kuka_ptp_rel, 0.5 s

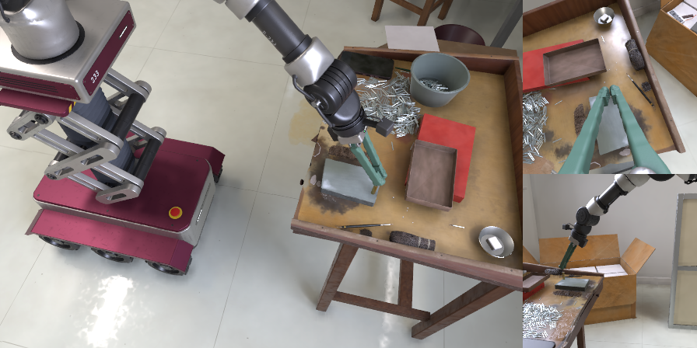R joints 3 70 -14 59 29 21 -20, 847 -130 93, 53 -9 -84, -15 -99 1, 1. Torso joints 173. Camera 716 -628 836, -14 51 -85, 97 23 -2

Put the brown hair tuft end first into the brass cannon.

PTP_REL {A1 0.23, A2 0.94, A3 0.39, A4 -0.34, A5 0.02, A6 -0.67, A7 -0.19}
GRIP(0.0)
